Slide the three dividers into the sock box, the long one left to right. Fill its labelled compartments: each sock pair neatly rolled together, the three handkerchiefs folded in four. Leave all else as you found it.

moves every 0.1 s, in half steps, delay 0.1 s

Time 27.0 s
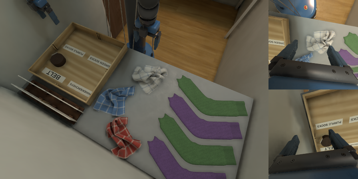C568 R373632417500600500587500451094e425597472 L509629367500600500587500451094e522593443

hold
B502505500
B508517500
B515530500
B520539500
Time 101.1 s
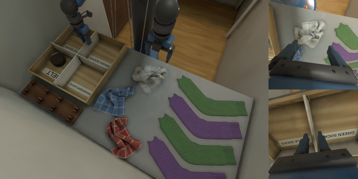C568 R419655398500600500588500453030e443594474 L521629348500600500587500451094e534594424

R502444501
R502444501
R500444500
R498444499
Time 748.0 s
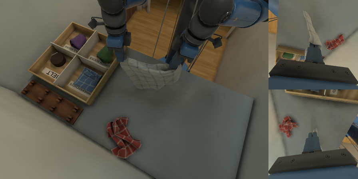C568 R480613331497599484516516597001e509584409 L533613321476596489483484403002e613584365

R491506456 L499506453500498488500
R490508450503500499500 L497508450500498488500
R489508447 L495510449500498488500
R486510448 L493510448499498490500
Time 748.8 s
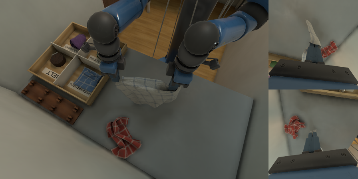C568 R475618310498599487517513598001e503581390 L531618300494599488483487402002e595583353

R496512484 L498512483499498490500
R499514495501500498500 L501514494
R499514502 L502514501501500498500
R500514504502500501500 L501516505
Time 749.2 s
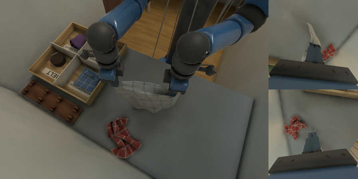C568 R475621308498599488517512598001e502580388 L531621298498599488483488402002e593583352

R501516505 L500516504503500499500
R501518505503500499500 L501518505
R500520507 L501520505
R502522508 L502520508502500501500
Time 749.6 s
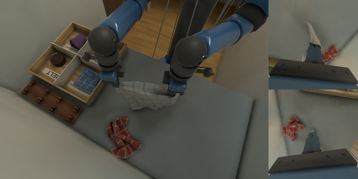C568 R475625309499599490517510598001e502580389 L531625299499599490483490402002e594583352

R501522510502500501500 L501520510
R503520511 L503522511503500499500
R503520511 L505522512
R501524514503500499500 L503522515503500499500
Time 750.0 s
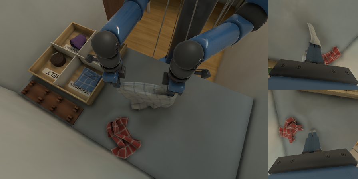C568 R475630311498600490517510598001e503581392 L531630302499600491483491402002e596584354

R502526520 L502526520
R504526525503500499500 L505528524503500499500
R505526528504500500500 L506526529504500500500
R506528534504500500500 L506526534
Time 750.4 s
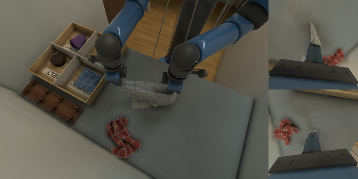C568 R476636316499600493517507598001e504582395 L532636307499600494483494402002e598584356

R507528536503500499500 L507528536503500499500
R507528536503500499500 L508530537
R507530536503500499500 L505530535503500499500
R507532536503500499500 L507532536504500500500
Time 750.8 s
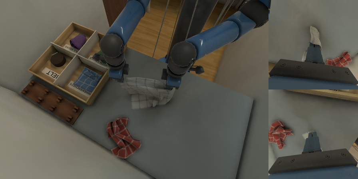C568 R478643325499600496517504598001e506583402 L534643315500600496483496402002e602584359

R505532535503500499500 L507532536
R506534538 L507534536503500499500
R507534536502500501500 L507534536503500499500
R507534539504500500500 L507532536
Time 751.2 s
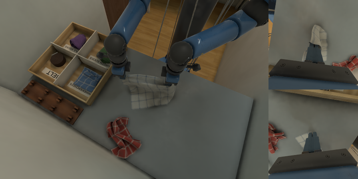C568 R479650332500600497517503599001e509584408 L535650323500600498483498402002e606584361

R506534538 L507532539503500499500
R507532536 L507532536
R506530534502500501500 L506532534503498499500
R507528532 L506530534
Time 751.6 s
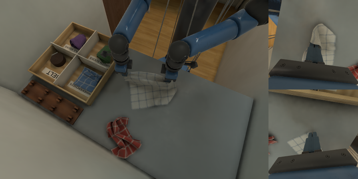C568 R480657340500600499517501599001e511584413 L536657331501600499483499401002e608584362

R505528531 L505526531502500501500
R504526530 L506526529
R506526529 L506526529
R506524529 L505524528
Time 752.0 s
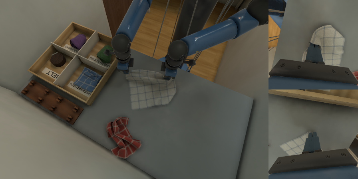C568 R481663347500600500517500599001e513584418 L538664337500600500483500401002e611584362

R505524528 L506524526
R504524525 L504522525
R505522524 L504522525
R504520525 L505522524
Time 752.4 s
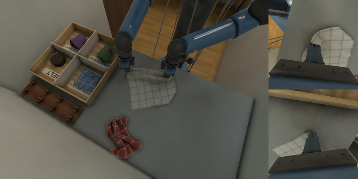C568 R483669353499600500517500599001e515584422 L538669343500600500483500401002e612584362

R503518523 L506518522
R502510513 L504510514
hold
hold
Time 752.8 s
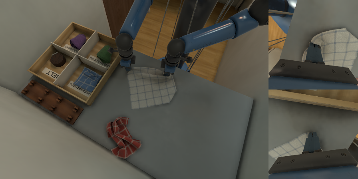C568 R483671356499600500517501599001e516584423 L539671346500600500483500401002e612584362

R500500500501500498500
hold
R500500500
L499502502
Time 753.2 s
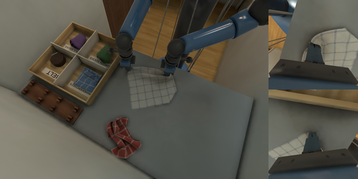C568 R483671356500600500517500599001e516584423 L539671346500600500483500401002e612584362

L500510504
L503516506
L501516505
L500512504500502500510
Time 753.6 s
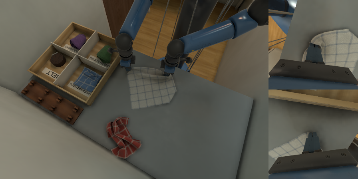C568 R483671356500600500517500599001e516584423 L539674347500600500483500401002e611584361

L501506503500502500506
L501502503500500500500
hold
L500500500
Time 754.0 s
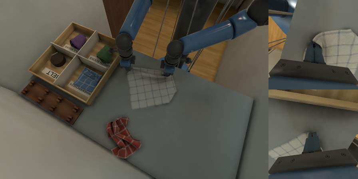C568 R483671356500600500517500599001e515584423 L539675348500600500483500402006e611584361

hold
L500500500500500500507
hold
hold
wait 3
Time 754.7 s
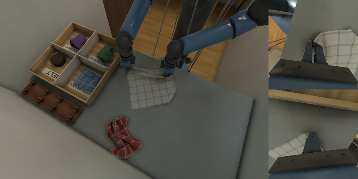C568 R483671356500600500517500599001e515584423 L539675348500600500483500402013e611584361

L500500500500500500507
L501500503
L500498507500500500506
L501498510
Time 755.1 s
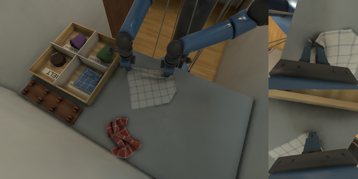C568 R483671356500600500517500599001e515584423 L539675348500600500483500402026e611584361

L503500511
L504500514
L504500514500500500504
L503500515
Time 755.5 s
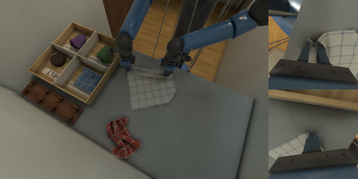C568 R483671356500600500517500599001e515584423 L540675351500600500483500402030e612584361

L503498518
L504498516
L504498514
L500496512
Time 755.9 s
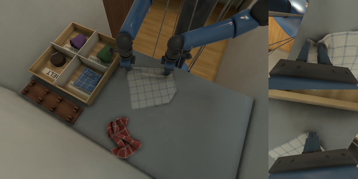C568 R483671356500600500517500599001e515584423 L541675355500600500483500402030e613584361

L501492510
L500486507
L500480504
L500476500
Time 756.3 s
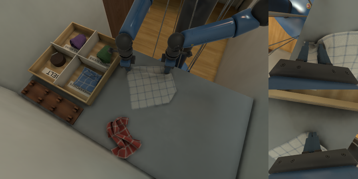C568 R483671356500600500517500599001e515584423 L541672356500600500483500402030e615584361

L500470496
L500462488
L497460485
L497474489
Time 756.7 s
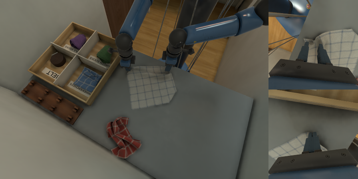C568 R483671356500600500517500599001e515584423 L540664354500600500483500402030e617583361

L499490497
hold
hold
L500508504500498500500
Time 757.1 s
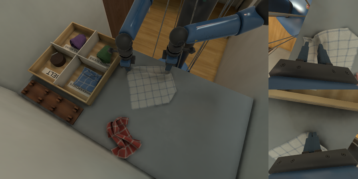C568 R483671356500600500517500599001e515584423 L540663354500600500483500402030e617583361

L498514508
L498516508500496500500
L498516511
L498516511500496500500
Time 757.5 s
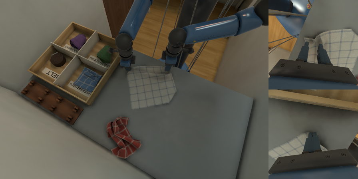C568 R483671356500600500517500599001e516584423 L540667356500600500485500401030e616583361

L498516508
L499516509502496501500
L499514509
L499510506500498500500
